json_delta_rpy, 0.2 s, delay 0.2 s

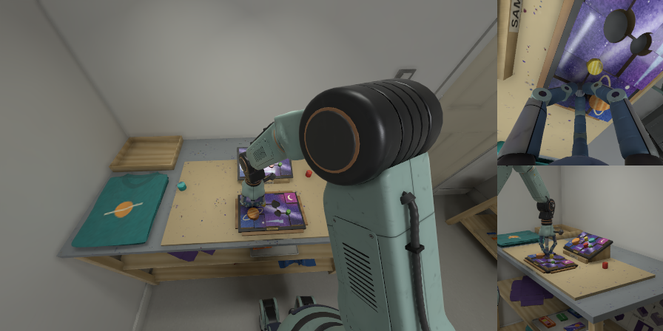R 411 167 57, 0 -1 -100, -100 5 0, 11, tips 0 -13 147, 11 6 147, -13 7 146. Base. Camera 52 206 678, 68 -4 -74, -6 -100 0

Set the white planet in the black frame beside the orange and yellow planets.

{"arm": {"position": {"x": -0.3, "y": 0.0, "z": -0.5}, "grip": 0.00}}
